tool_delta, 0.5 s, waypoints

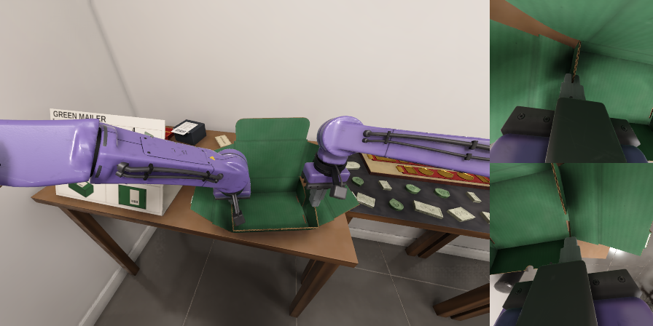R 197 398 325, 0 100 1, 100 0 6, 0. L -35 445 368, -1 92 39, 100 0 4, 2. Base. Camera 495, 0 63 78, 100 0 0

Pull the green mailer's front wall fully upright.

R547501529500500501500 L500501505500497500498 B500500500
